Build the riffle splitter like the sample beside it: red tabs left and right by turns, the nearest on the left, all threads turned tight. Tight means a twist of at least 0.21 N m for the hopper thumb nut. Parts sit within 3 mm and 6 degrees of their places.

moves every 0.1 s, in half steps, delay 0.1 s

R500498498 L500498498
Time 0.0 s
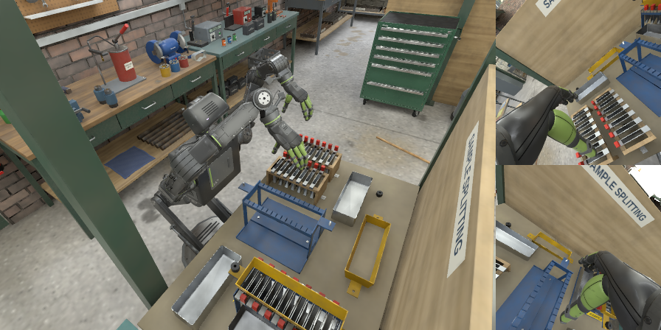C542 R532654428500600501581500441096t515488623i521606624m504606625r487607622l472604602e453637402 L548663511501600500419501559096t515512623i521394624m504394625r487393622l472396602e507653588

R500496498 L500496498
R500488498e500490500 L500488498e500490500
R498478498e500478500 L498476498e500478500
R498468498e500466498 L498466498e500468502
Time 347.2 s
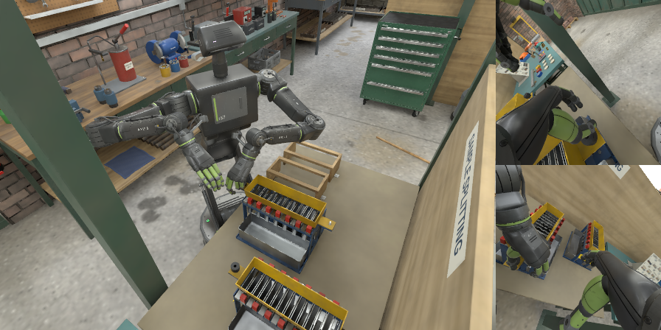C542 R459673426500600500572500431096t515478617i521616618m504617619r488617615l472614595e367638452 L483705444500600499569500572037t534475622i524424625m506423625r490460566l478461560e565673498

L496502513t486506502
L501502516t486507501
L505502517t483507501
L511502516t482509500
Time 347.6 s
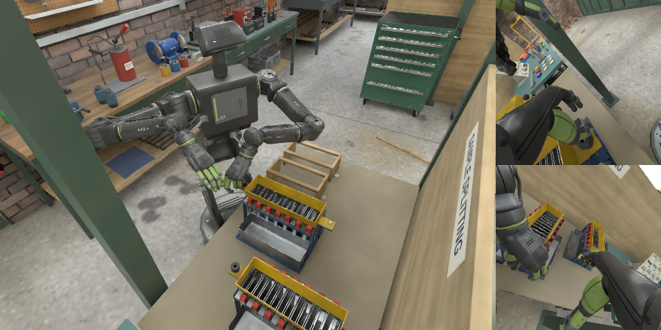C542 R459673426500600500572500431096t515478617i521616618m504617619r488617615l472614595e367638451 L481705446500600499569501572037t523476624i524424625m506423625r490460566l478461560e565673498

L517502515t483511500
L524502510t484513499e516492509
L523502504t485515499e514494508
L520500500t484515499
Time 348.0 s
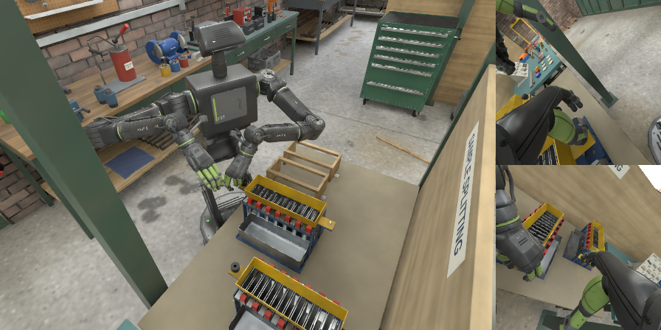C542 R459673426500600500572500431096t515478617i521616618m504617619r488617615l472614595e367638451 L482705449500600499569501572038t517476624i524424625m506423625r490460566l478461560e567673499

hold
L505500495
Lt497497499
L504498499t506494501
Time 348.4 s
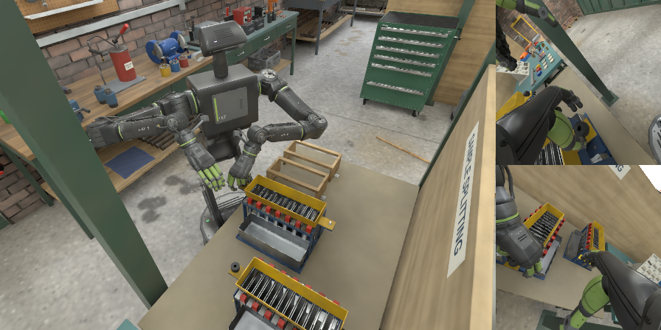C542 R460673426500600500572500431096t515478617i521616618m504617619r488617615l472614595e367638451 L485705448500600499569500573054t502492623i524424625m506423625r490460566l478461560e568673500

L516496489t509492501
L519496480t510490501
L506498478t507489500
L497498484t505489500
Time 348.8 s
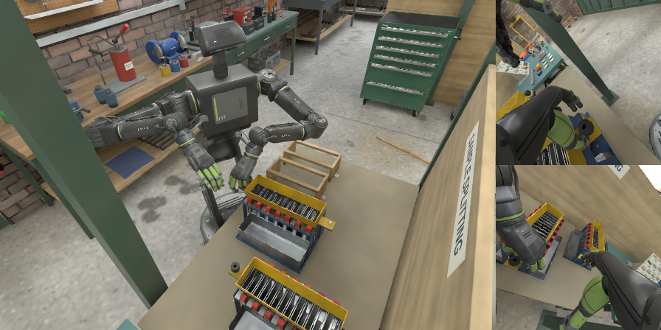C542 R459673426500600500572500431096t515478617i521616618m504617619r488617615l472614595e367638452 L487705446501600499569500572052t511490624i524424625m506423625r490460566l478461560e568672500

Lt505488499
Lt505487499
Lt506487499
Lt507488499
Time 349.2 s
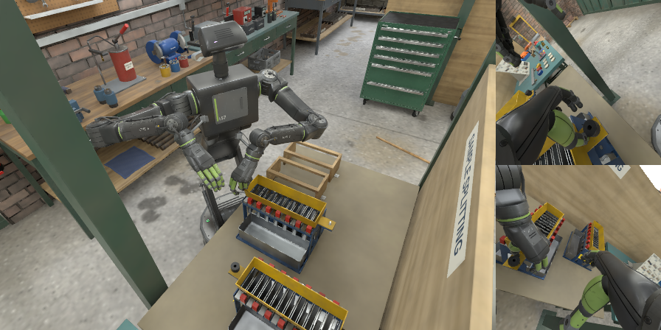C542 R459673426500600500572500431096t515478617i521616618m504617619r488617615l472614595e367638452 L487706444501600499569500572048t512486624i524424625m506423625r490460566l478461560e568672500

L493496503
L486498501t508490499
L480496502t509490499
L474496505t510491500
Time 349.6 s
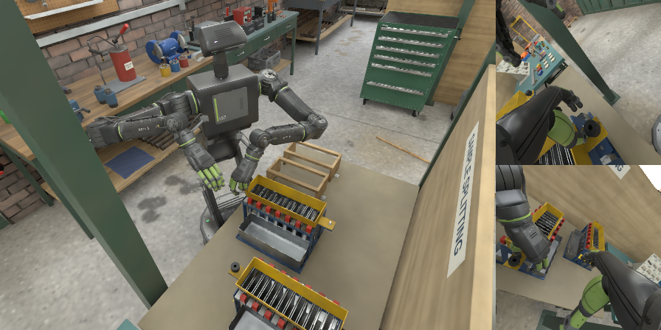C542 R460673426500600500572500431096t515478617i521616618m504617619r488617615l472614595e366638452 L487706443501600499569500572044t511483624i524424625m506423625r490460566l478461560e567672499

L473498509t512492500
Lt512496500
L488498512500498502500t514497500
Lt512502501
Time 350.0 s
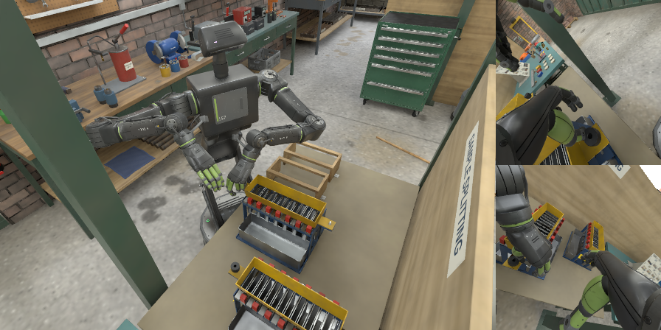C542 R459673425500600500572500431096t515478617i521616618m504617619r488617615l472614595e366638452 L484705442501600499570500572035t513473623i524424625m506423625r490460566l478461560e565672498

Lt508508501
L502502510t503511502
L499502516t500513502
L498502523t497515502
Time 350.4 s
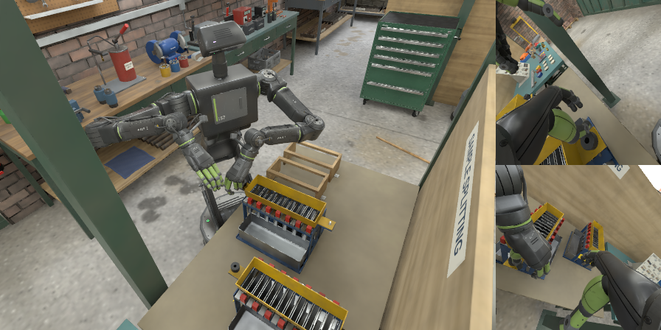C542 R459673426500600500572500431096t515478617i521616618m504617619r488617615l472614595e367638452 L482705444500600499569501572033t524471623i524424625m506423625r490460566l478461560e565672497

L503502526t495515501
L508502523t494516501
L508502513t492512500
L505500505t492507500
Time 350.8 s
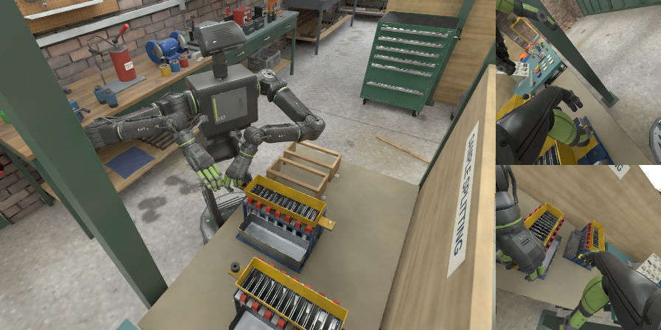C542 R459673426500600500572500431096t515478617i521616618m504617619r488617615l472614595e367638452 L482705448500600499569501573046t522484625i524424625m506423625r490460566l478461560e566673499

Lt492502500
Lt493500500
L507498503t492498499
L519498505t493496499
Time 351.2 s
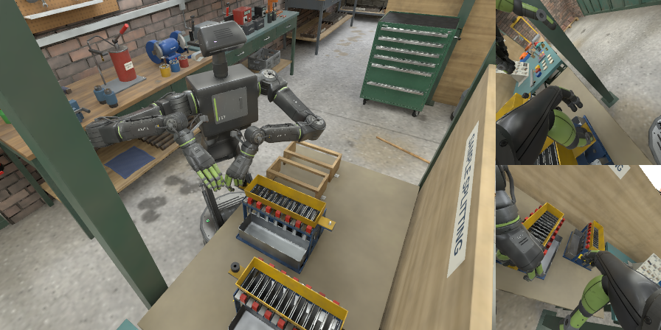C542 R459673426500600500572500431096t515478617i521616618m504617619r488617615l472614595e367638452 L482705448500600499569501573052t518490625i524424625m506423625r490460566l478461560e566673499

L529498503t492495499
L527498493t492495499
L520498488t492494499
Lt496493499
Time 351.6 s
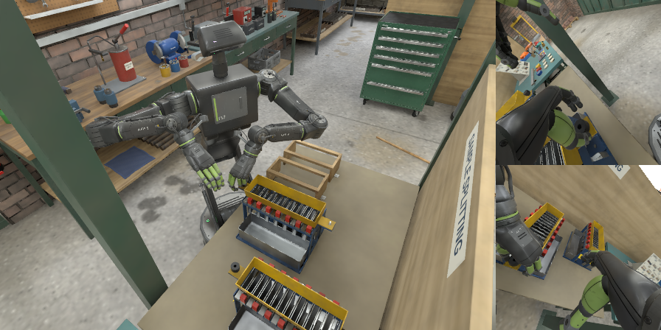C542 R459673426500600500572500431096t515478617i521616618m504617619r488617615l472614595e367638451 L486706448500600499569500573050t513488624i524424625m506423625r490460566l478461560e569673501

L500496498t499493500
Lt501494500
Lt502494500
L500498498t503493500
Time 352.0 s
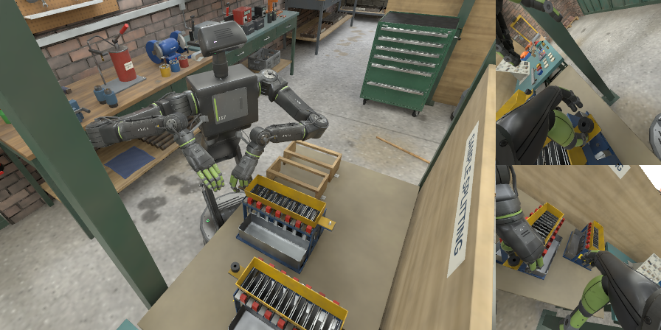C542 R459673426500600500572500431096t515478617i521616618m504617619r488617615l472614595e367638452 L487705447500600499569500573047t509486624i524424625m506423625r490460566l478461560e569673501

L498498488t504493500
L492496481t505492500
L484496483t504490500
L481498487t504487499
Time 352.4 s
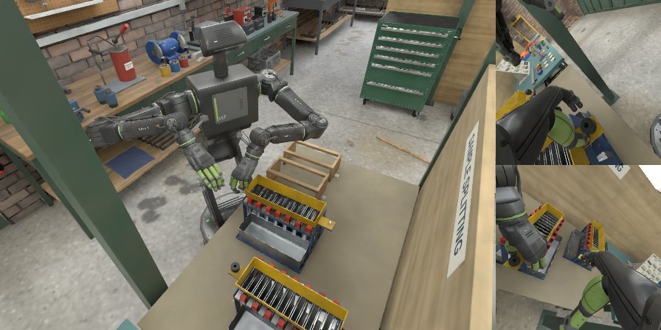C542 R459673426500600500572500431096t515478617i521616618m504617619r488617615l472614595e367638452 L487705445501600499569500573051t513489625i524424625m506423625r490460566l478461560e568672500

L484498493t504483499
Lt505478498
Lt505475498
Lt506474498
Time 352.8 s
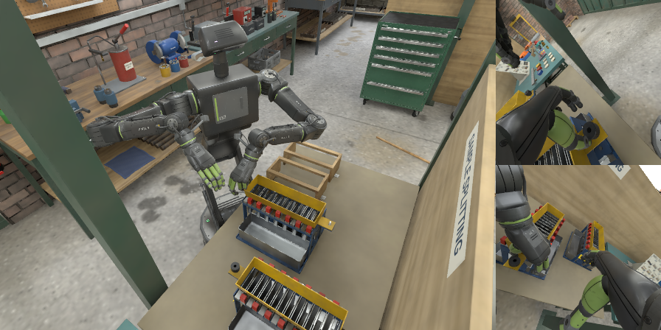C542 R460673426500600500572500431096t515478617i521616618m504617619r488617615l472614595e367638452 L486706443501600500569500573056t512494624i524424625m506423625r490460566l478461560e566672499

L490496500t507472497
L507496505t507471496
L526496509t508470496
L525490505t507473495
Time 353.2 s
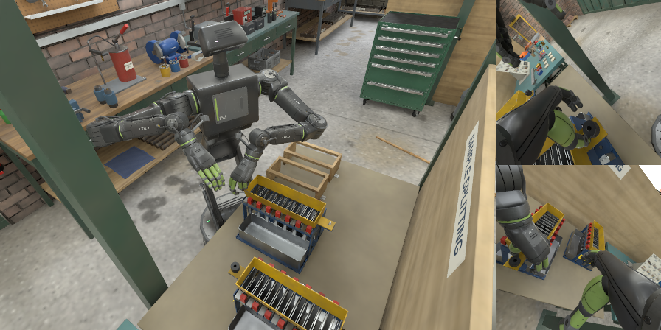C542 R460673426500600500572500431096t515478617i521616618m504617619r488617615l472614595e367638452 L488706444501600499569500572049t514488625i524424625m506423625r490460566l478461560e568672500

L515482503t505486497
L505474505t503496499
L500472508t501504501
L497478517t497516503
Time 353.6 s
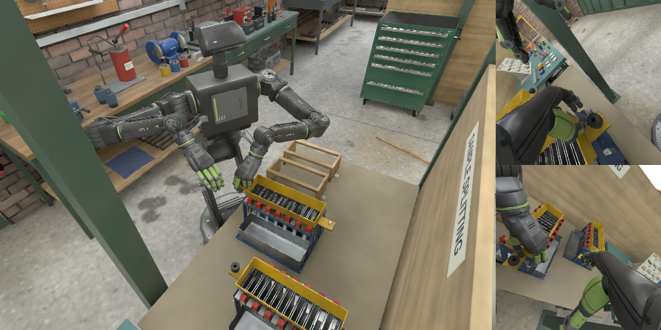C542 R459673425500600500572500431096t515478617i521616618m504617619r488617615l472614595e366638452 L491702444500600499569500572023t520462620i524424625m506423625r490460566l478461560e571671502

L499490527t495518503
L498500533t496515503e510496508
L494506534500496500500t497508501
L494514522500468500500t499504501
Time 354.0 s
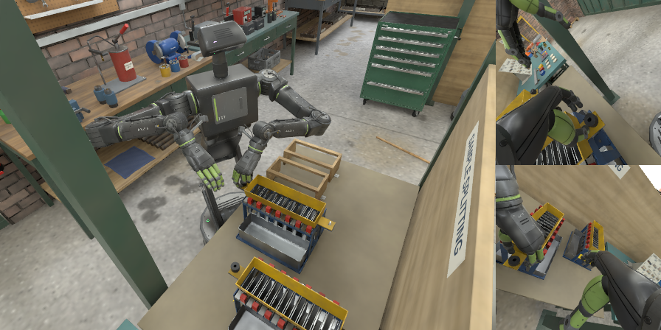C542 R459673426500600500572500431096t515478617i521616618m504617619r488617615l472614595e367638452 L490700449500600499569501573040t516479624i524424625m506423625r490460566l478461560e572669503

L498524509502436500500
L498526502500422500500
L500522500498426500500
L500514500500452500500
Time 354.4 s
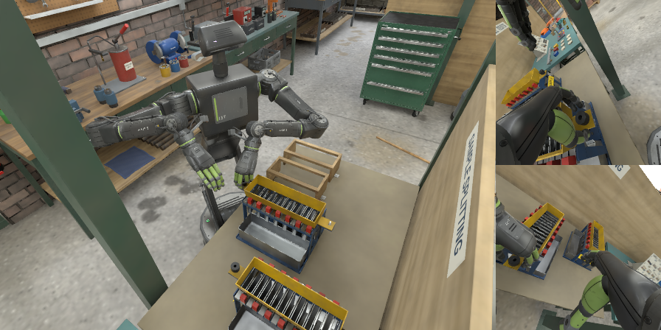C542 R459673426500600500572500431096t515478617i521616618m504617619r488617615l472614595e367638452 L489705451500600500535500594044t515483625i524424625m506423625r490460566l478461560e568674501

L500504502500482500500
hold
hold
hold
